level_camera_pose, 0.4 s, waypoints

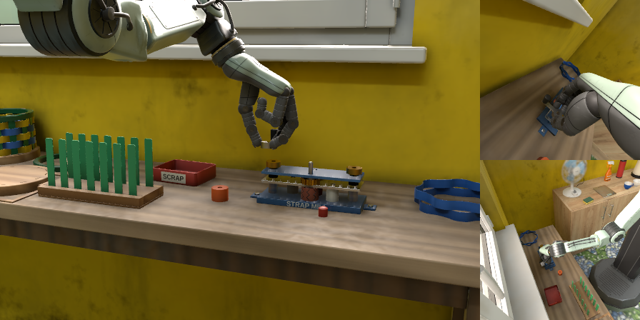R 51 193 991, 0 100 0, 99 0 -15, 15, tips 20 38 148, 30 72 150, 8 71 149, -13 51 68. Camera 304, 0 23 97, 100 0 0
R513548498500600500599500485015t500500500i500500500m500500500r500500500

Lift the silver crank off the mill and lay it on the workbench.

R500562509500600500600500491001t501507498i499495498m500496499r500501500
